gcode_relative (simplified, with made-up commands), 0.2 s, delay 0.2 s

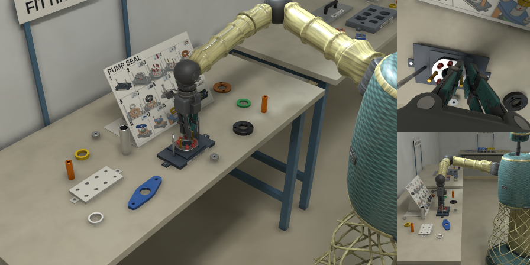R 684 -316 66, -1 -1 -100, -71 -70 1, 14. Base. Camera 632 1157 1112, 1 -81 -58, -100 -1 0

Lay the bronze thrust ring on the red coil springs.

G91 G1 X-1.5 Y-2.8 Z35.9 A0.1 B0.0 C-0.5 S14.4
